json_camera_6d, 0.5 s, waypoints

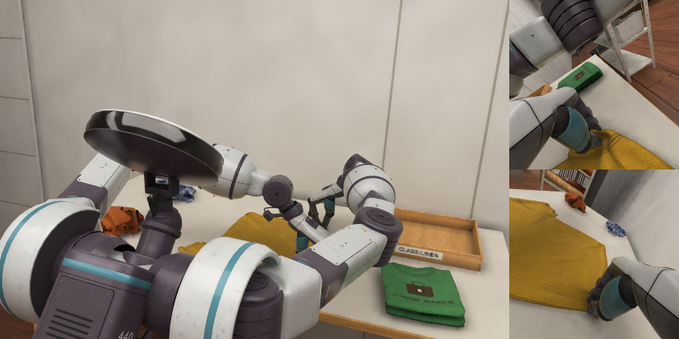R 232 198 1626, -2 96 29, -87 -16 47, 0, tips 21 48 154, 30 63 155, 6 62 154. L 166 291 1313, -2 96 29, -95 -11 31, 0, tips 22 -44 154, 30 -66 156, 6 -64 156. Base. Camera 1487, 3 -95 -30
{"right": {"position": [0.232, 0.198, 1.626], "rotation": [-0.498, 0.245, -0.832, -0.867, -0.164, 0.471], "gripper": 0.000, "thumb": [0.021, 0.048, 0.154], "index": [0.030, 0.063, 0.155], "middle": [0.006, 0.062, 0.154]}, "left": {"position": [0.166, 0.291, 1.313], "rotation": [-0.325, 0.272, -0.906, -0.946, -0.110, 0.306], "gripper": 0.000, "thumb": [0.022, -0.044, 0.154], "index": [0.030, -0.066, 0.156], "middle": [0.006, -0.064, 0.156]}, "base": [0.000, 0.000, 0.000]}

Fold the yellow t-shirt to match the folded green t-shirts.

{"right": {"position": [0.225, 0.182, 1.624], "rotation": [-0.498, 0.247, -0.831, -0.867, -0.119, 0.484], "gripper": 0.000, "thumb": [0.023, 0.069, 0.147], "index": [0.029, 0.050, 0.150], "middle": [0.006, 0.057, 0.152]}, "left": {"position": [0.148, 0.256, 1.311], "rotation": [-0.323, 0.277, -0.905, -0.942, -0.004, 0.335], "gripper": 0.000, "thumb": [0.023, -0.066, 0.147], "index": [0.029, -0.051, 0.150], "middle": [0.007, -0.055, 0.151]}, "base": [0.000, 0.000, 0.000]}
